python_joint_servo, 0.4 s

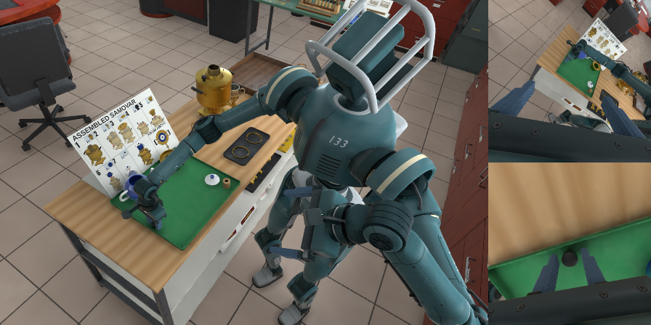R joints 49 29 -60 53 -122 74 -2, 542 -288 30, 0 0 -100, 36 -93 0, 37. L joints 69 64 -28 124 -66 82 24, 373 171 533, 28 -69 -66, -69 -62 36, 110. Torso joints 492. Base. Camera 657 401 1056, -41 -56 -72, -84 53 7
right.servo_j([0.853, 0.506, -1.053, 0.917, -2.134, 1.296, -0.037])
right.gripper.move(0.037)
left.servo_j([1.202, 1.116, -0.485, 2.158, -1.160, 1.436, 0.416])
left.gripper.move(0.110)
torso.move(0.492)
base.move(0.000, 0.000, 0.000)

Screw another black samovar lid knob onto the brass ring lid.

right.servo_j([0.853, 0.505, -1.054, 0.918, -2.134, 1.296, -0.035])
right.gripper.move(0.012)
